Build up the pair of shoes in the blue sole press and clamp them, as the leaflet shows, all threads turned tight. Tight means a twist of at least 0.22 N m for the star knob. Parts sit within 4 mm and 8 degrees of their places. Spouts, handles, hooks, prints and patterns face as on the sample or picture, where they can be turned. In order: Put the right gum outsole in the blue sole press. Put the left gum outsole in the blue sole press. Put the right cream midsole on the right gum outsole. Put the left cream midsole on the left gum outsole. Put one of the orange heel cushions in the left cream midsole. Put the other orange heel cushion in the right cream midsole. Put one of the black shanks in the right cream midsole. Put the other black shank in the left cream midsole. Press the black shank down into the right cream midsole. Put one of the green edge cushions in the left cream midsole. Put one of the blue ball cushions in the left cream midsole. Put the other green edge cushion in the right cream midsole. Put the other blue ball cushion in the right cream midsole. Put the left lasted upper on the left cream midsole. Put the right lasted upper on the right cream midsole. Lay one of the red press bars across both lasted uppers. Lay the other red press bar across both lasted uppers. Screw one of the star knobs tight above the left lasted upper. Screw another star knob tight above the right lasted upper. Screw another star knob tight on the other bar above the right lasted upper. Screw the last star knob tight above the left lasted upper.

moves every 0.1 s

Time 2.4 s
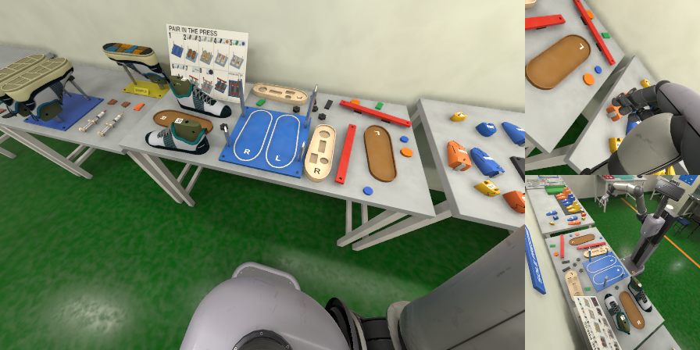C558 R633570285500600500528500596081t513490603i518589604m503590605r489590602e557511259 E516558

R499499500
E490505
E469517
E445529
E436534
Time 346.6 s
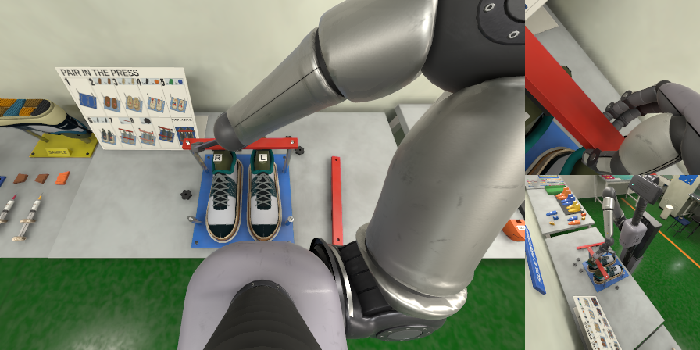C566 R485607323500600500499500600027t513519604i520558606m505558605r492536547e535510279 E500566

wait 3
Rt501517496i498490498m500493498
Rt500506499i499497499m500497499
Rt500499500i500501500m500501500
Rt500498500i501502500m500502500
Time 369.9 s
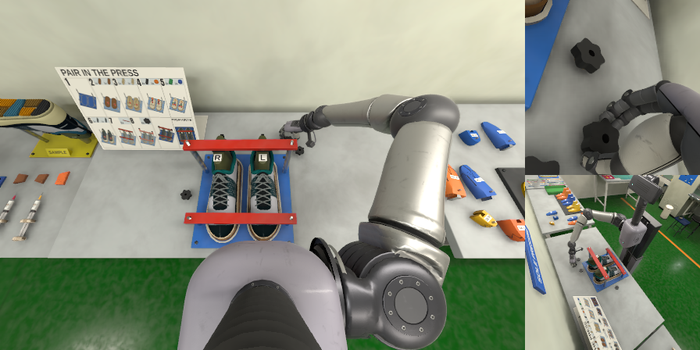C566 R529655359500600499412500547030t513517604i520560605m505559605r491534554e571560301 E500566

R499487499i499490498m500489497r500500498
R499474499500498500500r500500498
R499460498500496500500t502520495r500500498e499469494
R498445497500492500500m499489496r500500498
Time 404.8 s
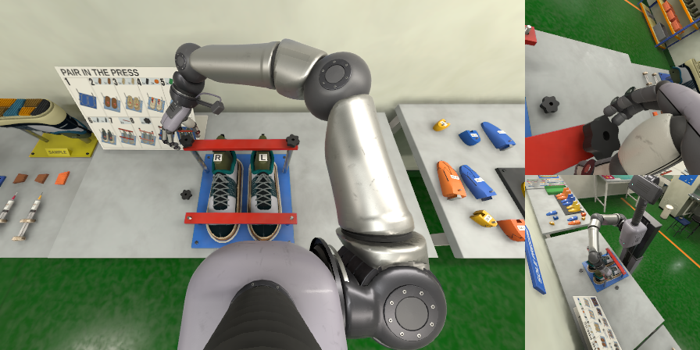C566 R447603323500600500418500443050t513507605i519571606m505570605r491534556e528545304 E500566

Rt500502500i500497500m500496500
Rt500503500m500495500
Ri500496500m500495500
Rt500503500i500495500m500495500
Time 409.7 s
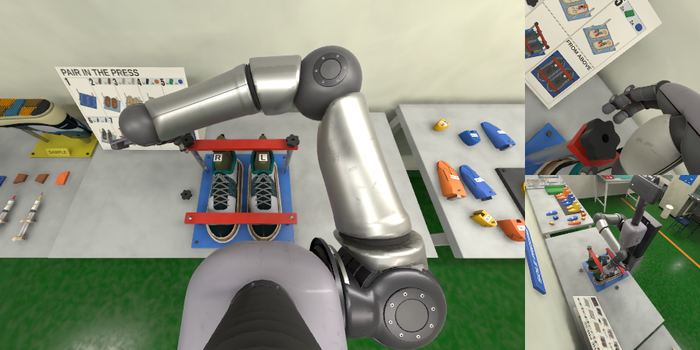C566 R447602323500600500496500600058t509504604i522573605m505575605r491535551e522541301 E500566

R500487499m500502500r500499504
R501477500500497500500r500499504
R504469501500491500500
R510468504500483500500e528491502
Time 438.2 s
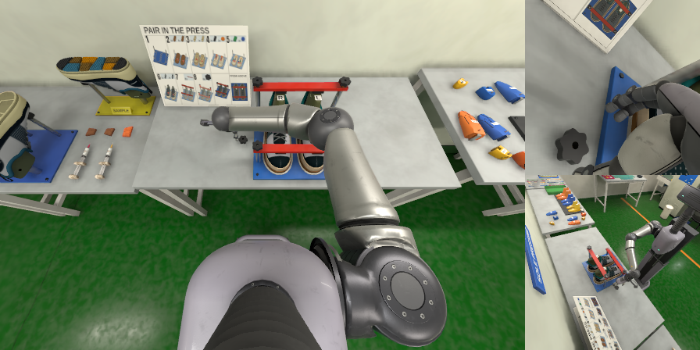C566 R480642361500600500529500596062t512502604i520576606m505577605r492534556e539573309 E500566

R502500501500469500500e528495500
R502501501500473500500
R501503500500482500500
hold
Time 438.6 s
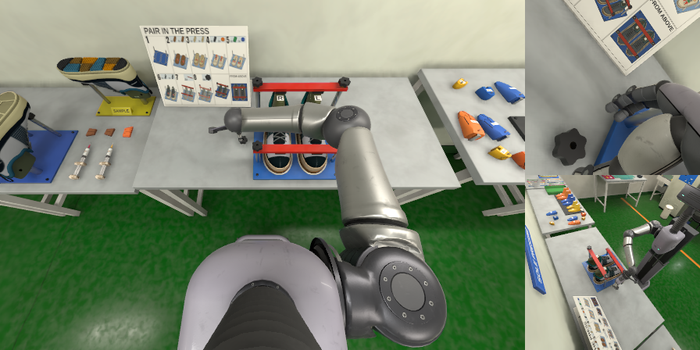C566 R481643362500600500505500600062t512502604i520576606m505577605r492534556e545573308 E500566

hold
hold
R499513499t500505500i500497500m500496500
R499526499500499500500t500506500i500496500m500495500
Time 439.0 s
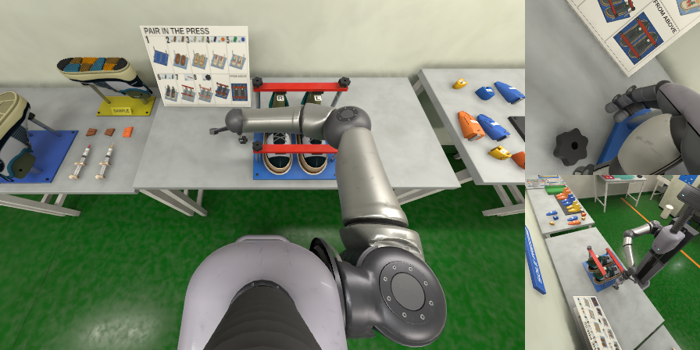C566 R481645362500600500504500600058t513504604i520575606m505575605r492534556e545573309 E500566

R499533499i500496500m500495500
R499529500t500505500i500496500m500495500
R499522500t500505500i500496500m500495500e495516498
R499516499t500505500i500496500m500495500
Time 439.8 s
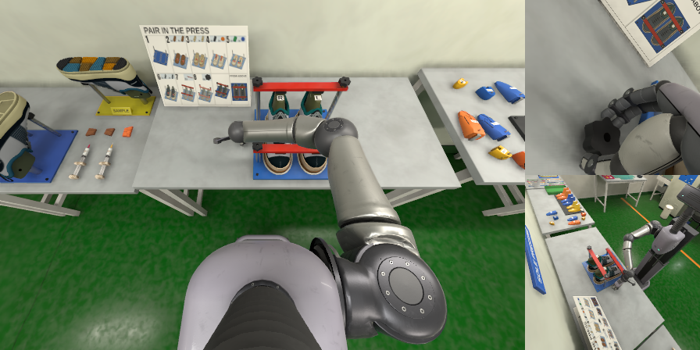C566 R480656362500600500503500600035t513515604i520564606m505562605r492534556e542581308 E500566

Rt500504500i500494500m500495500
Rt500504500i500494500m500494500
Rt500501500i500499500m500499500
R500498499t501509499i499496499m500497499r500500499
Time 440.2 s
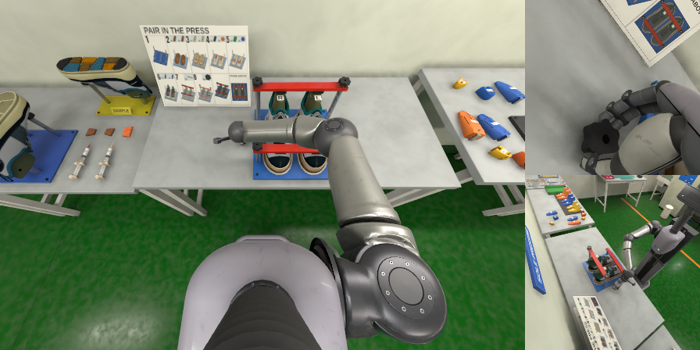C566 R480656362500600500503500600032t513515605i520560606m505560606r492534556e542581308 E500566

R500491499t501517496i499493498m500494497r500500497
R501482499t502521494i499490497m500491496
R502467499500498500500t501520495
R505455497500495500500t501520495i499489498m500489497r500500498
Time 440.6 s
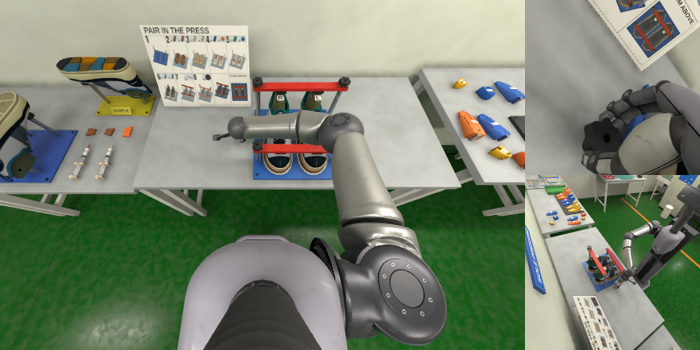C566 R481649362500600501501499600029t513518604i520560605m506560605r492534553e544577308 E500566

R515442495500491500500r500500498e534465499
R526434492500487500500m499489497r500500498
R539433488499483500500e560462486
R549437485500480500500r500500498e568466477
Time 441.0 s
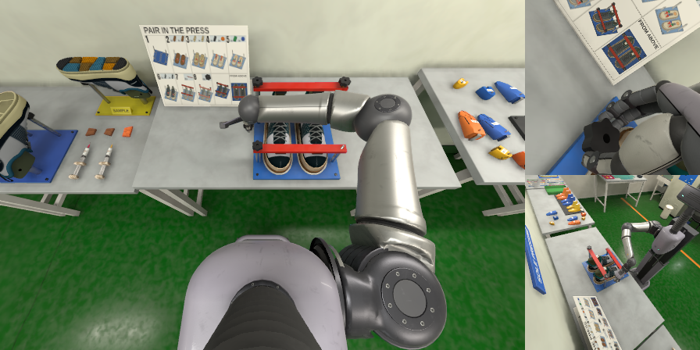C566 R490628359500600500486500599029t512517604i520559606m505559606r492534550e558565306 E500566

R558446482500478500500
R565454481500476500500
R570463479499475500500t502521494r500501498
R574471478499474499500e567498444
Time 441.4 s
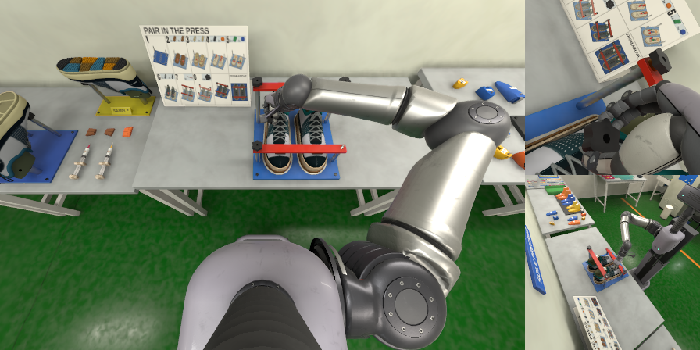C566 R512613353500600500459500591029t513517604i520559606m505559606r492535548e582556294 E500566

R576478478500474499500
R577484478500473500500
R578491478500473500500i499489497r500501499
R578497478500473500500
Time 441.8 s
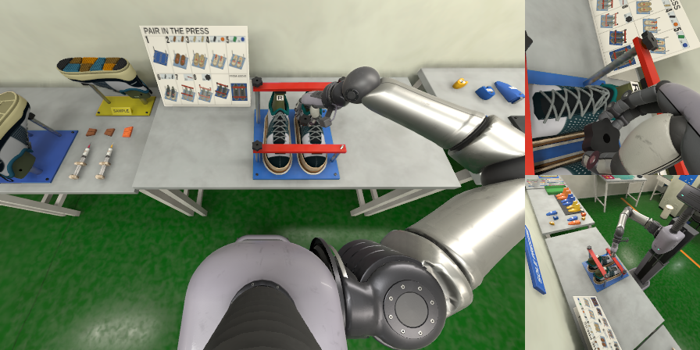C566 R538608345500600500433500574029t513517604i520559606m505559606r492536547e600559273 E500566

R579505478500472500500
R577512478500472500500
R570522480500473500500
R560530483500475500500
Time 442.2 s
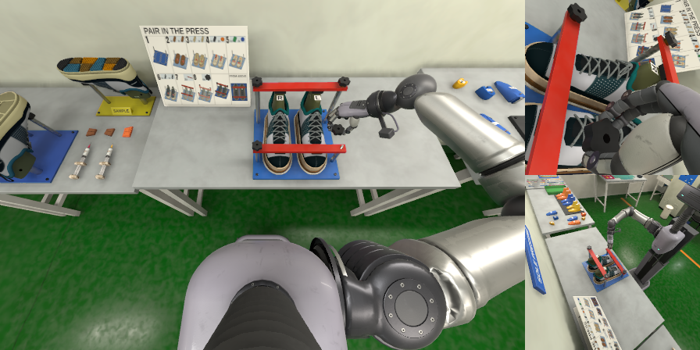C566 R564613338499600501413499549029t512517604i520559606m505559606r492536547e607564259 E500566

R541536488500480499500
R523536493500486499500
R509526497
hold
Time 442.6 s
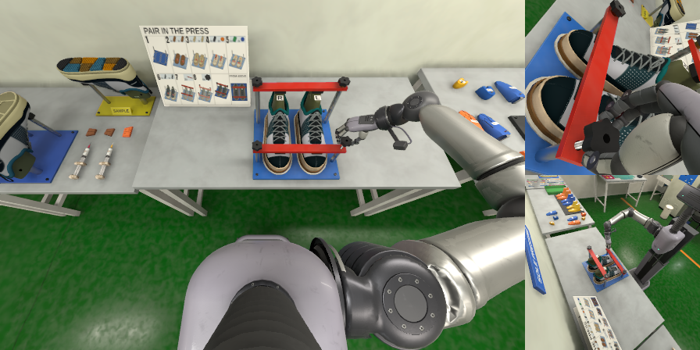C566 R572623335499600500406499535029t512517604i520559606m505559606r492536547e607567258 E500566

hold
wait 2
R499500500
R498501500
R498503499500500501500
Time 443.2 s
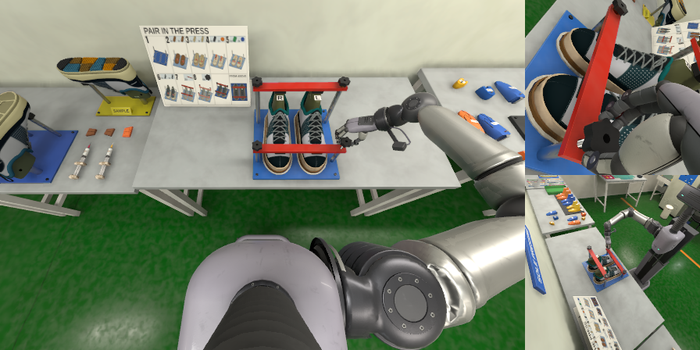C566 R572624335500600501406500535029t512517604i520559606m505559606r492536547e607567258 E500566

R498505499
R499506499
R499506500
R499506500
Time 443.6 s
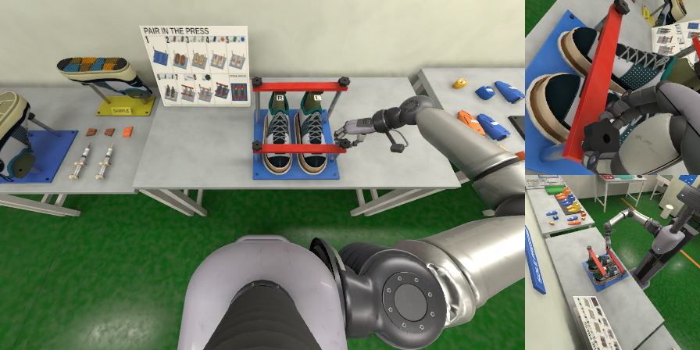C566 R572626335499600500406499535029t513517604i520559606m505559606r492536547e607567258 E500566

R499505500
R499503499
hold
hold
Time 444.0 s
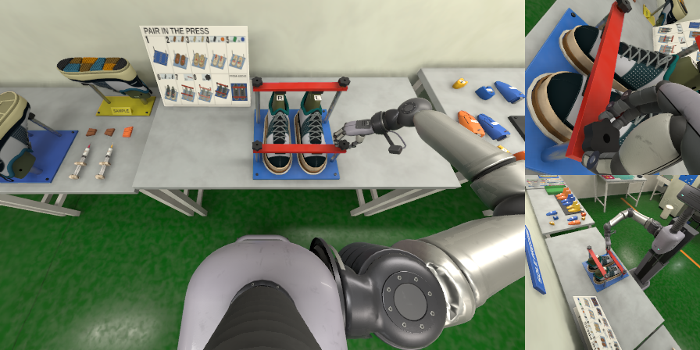C566 R572628335499600501406499535029t513517604i520559606m505559606r492536547e607568258 E500566

R499500500500519499500t504530490i498484495m500485494
R499500500499539499500t505536485i497481494m499482492
R499500500500553500500t505538484i497480493m499480491
R500500500500555501500
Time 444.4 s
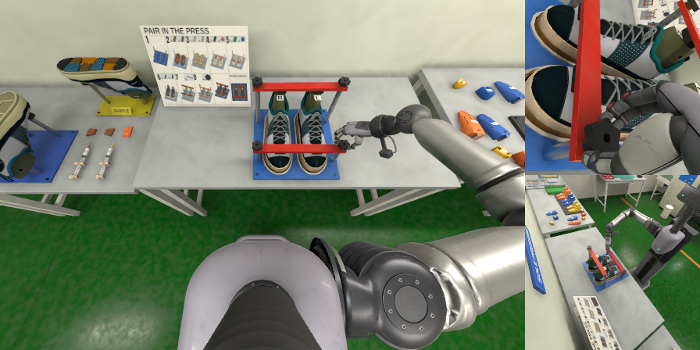C566 R572628335500600500429500571028t513518604i520559605m505559605r492536547e609568250 E500566

R500500501500554501500i498479493
R500500501500554501500
R499500501500543501500
R499500500501526500500
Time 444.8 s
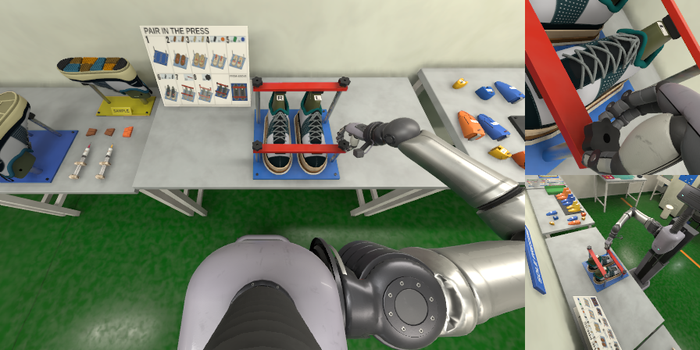C566 R572628336499600500479500598028t513518604i520559605m505559605r492536547e609569247 E500566

hold
hold
hold
Rt505537485i497481494m499481493
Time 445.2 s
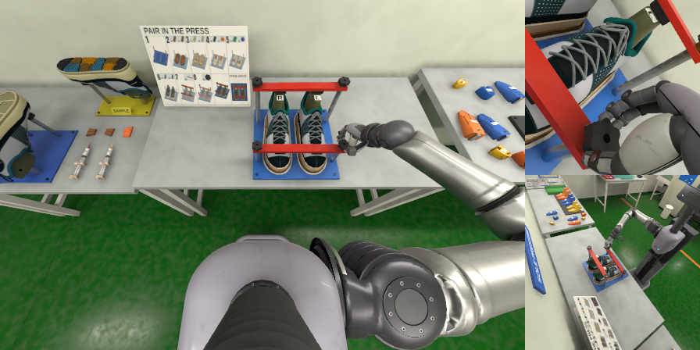C566 R572628336499600501484499599028t513518604i520559605m505559605r492536547e609569247 E500566

R500499500t502519495i499491498m500491497
Rt500499500i501500500m501500500
Rt500498500i501501500m501502500
R499499500t500497500i500502500m500503500
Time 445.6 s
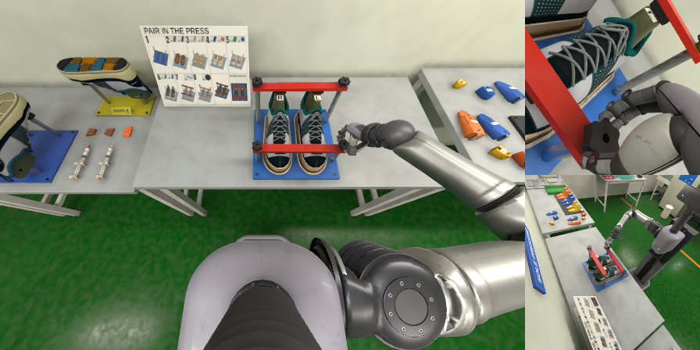C566 R572628336499600500483499599032t513516605i521560606m506560606r492536547e609569247 E500566

Rt500497500i500503500m499503500
R499499501t500492500i499508500m500508500r500499502
R499499507t500492500i499510500m500509500r500499504
R497499512499500499500t500495500i499507500r500500505
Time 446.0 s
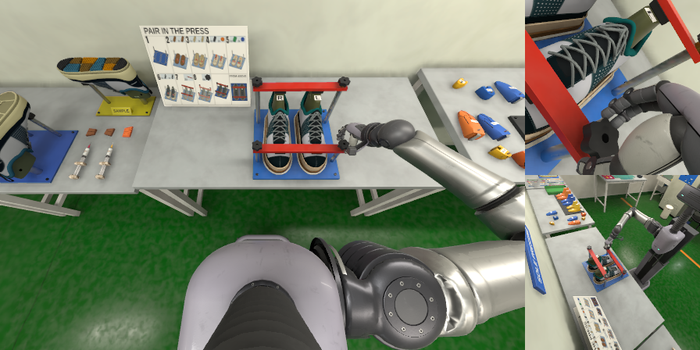C566 R572628336499600500484499599046t513509605i520568606m505568606r492535548e609569247 E500566

R490499513r500499505
R482500510r500499504
R479499514t500503500r500499503
R482499520t501507500r500499502
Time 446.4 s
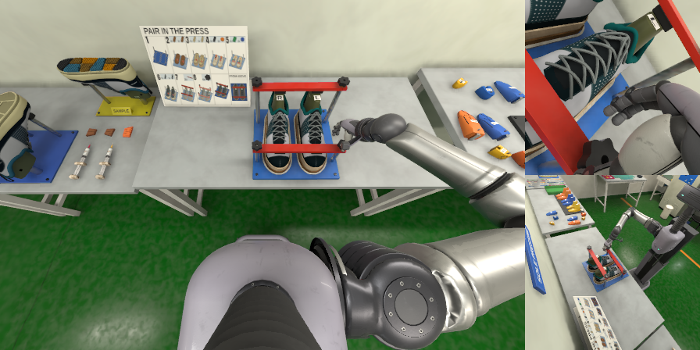C566 R568628340500600499483501599057t512501604i520571606m505571606r492534554e608567254 E500566

R496499526t501509500
R510500526t499511500r500500501
R523500516t497510500
R529501503t494506500
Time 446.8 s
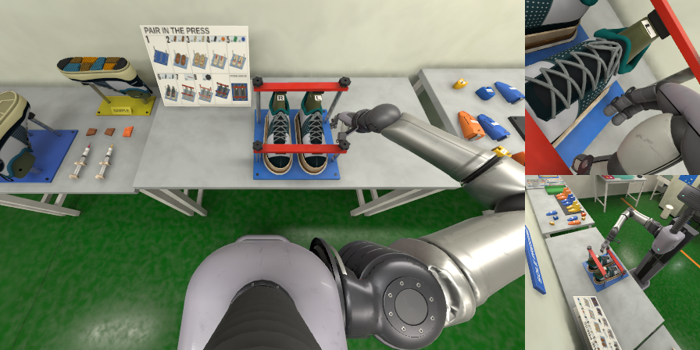C566 R570627348500600499484501599046t517512604i520571606m505571606r492534555e607566260 E500566

R526501487t493501500
R517501475t494497500e508510471
R501501470500500500500t496493500
R487500473t499491501
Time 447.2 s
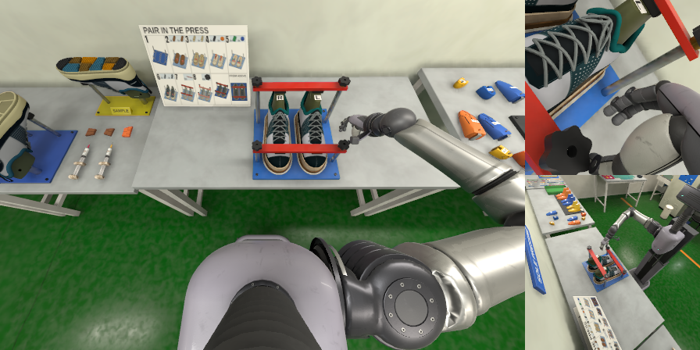C566 R576627342500600500484500599042t508517604i520571606m505571606r492534556e608567252 E500566

R476499484t502490501
R470499496t506492501
R473500511t508496501
R481500522t509501501
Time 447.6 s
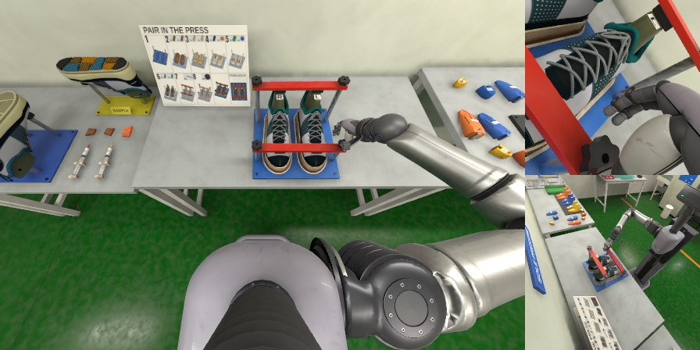C566 R568627340500600499484501599057t509501604i520571606m505571606r492534556e608567253 E500566

R497500528t507506500
R511500526t504509500
R522500516t500510500
R528500503t495508500
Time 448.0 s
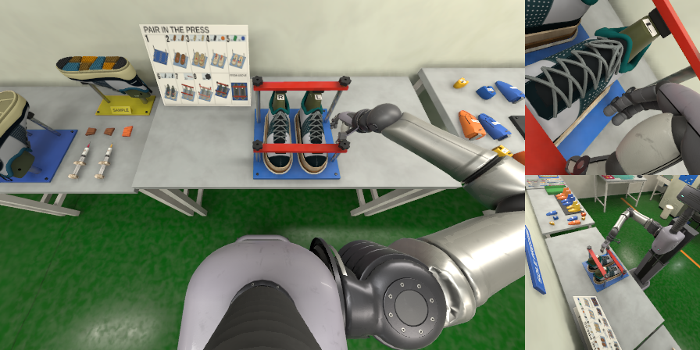C566 R570627347500600499484501599050t522508604i520571606m505571606r492534556e607566260 E500566

R526500488t494503500
R518501476t492497500
R503502470t491492500
R488502471t494486501
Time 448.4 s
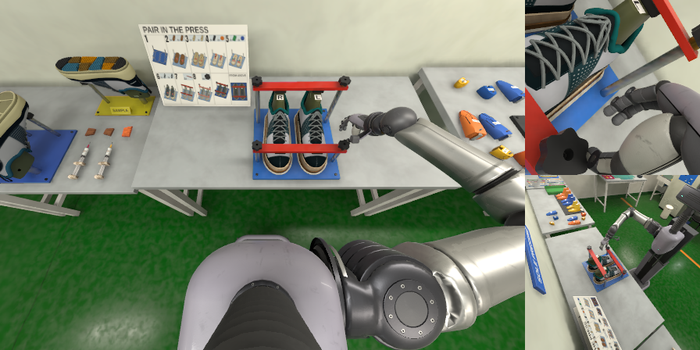C566 R576627342500600500484500599039t511519603i520571606m505571606r492534556e608567252 E500566

R475501481t499485501
R469500495t504488501
R473500511t507494501
R481500523t508500501
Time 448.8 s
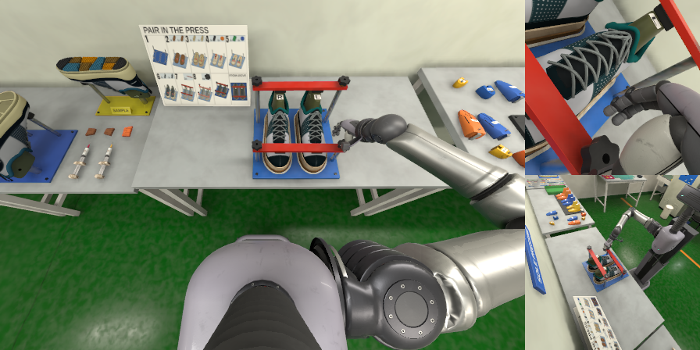C566 R568627340500600499484501599059t508500604i520571606m505571606r492534556e608567254 E500566

R497500527t507505501
R510500526t504509501
R522500515t499511500
R529500503t495510500
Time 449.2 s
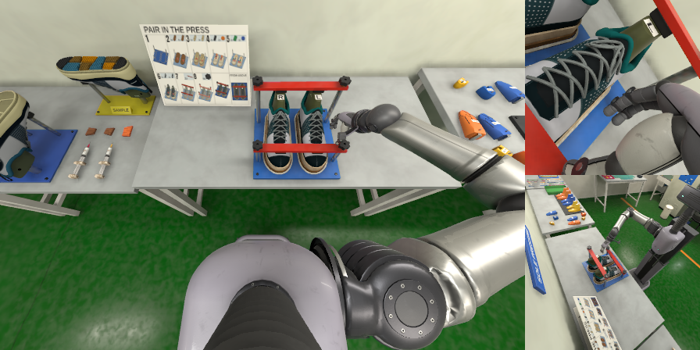C566 R571627348500600499484500599050t523509604i520571606m505571606r492534556e608565259 E500566

R527501488t493506500
R519502476t491498500
R503502470t489492500
R488502471t492486501
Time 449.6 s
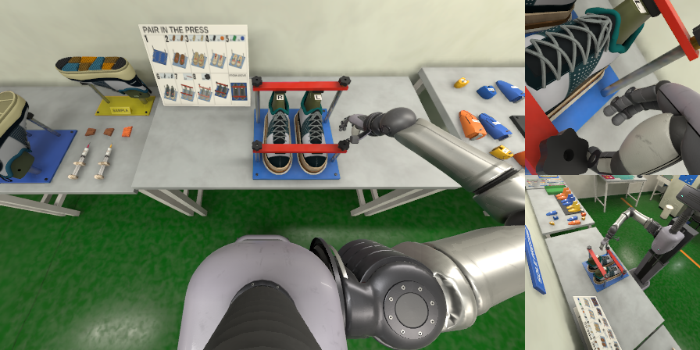C566 R576627342500600500484500599039t510520603i520571606m505571606r492534556e608567252 E500566

R475500481t498485501
R469500495t503489500
R473500511t507494500
R482500522t508499501
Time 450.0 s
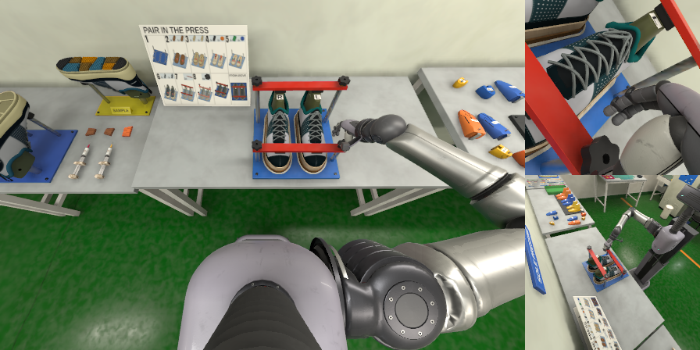C566 R568628340500600499484501599058t507501603i520571606m505571606r492534556e608567254 E500566

R497500528t507503501
R511500526t504507501
R522500516t500509500
R529501503t495510500
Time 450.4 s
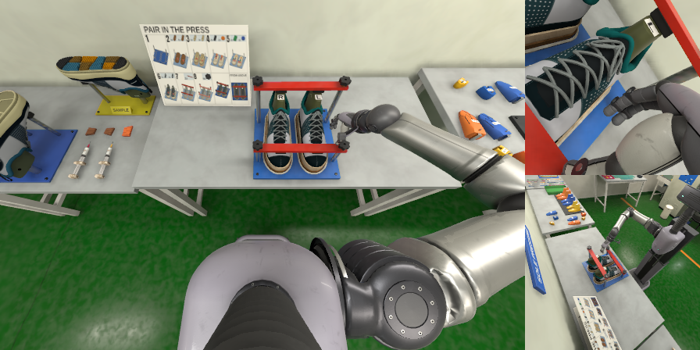C566 R569627347500600499484501599054t523505604i520571606m505571606r492534556e607565260 E500566

R527501488t490506500
R519502476t488499500
R503502470t490492500
R490502470500500500500t495487501
